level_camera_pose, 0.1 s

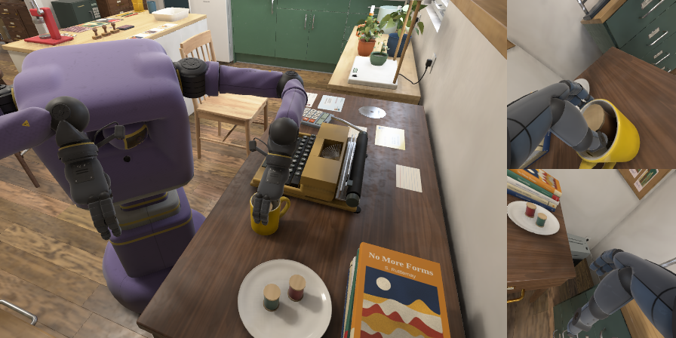R -293 429 396, 0 100 0, 41 0 -91, 83, tips 17 -11 104, 26 92 107, 7 92 107. L 28 539 511, -1 100 -1, 28 2 96, 53, tips 16 -10 106, 26 -79 106, 7 -79 106. Camera 1372, 0 62 78, 100 0 0
R427607349500600500541500409083t500500500i500500500m500500500 L507635378499600499528502596053t500500500i500500500m500500500

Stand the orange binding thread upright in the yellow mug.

L507637378500600503528497596051t500498500
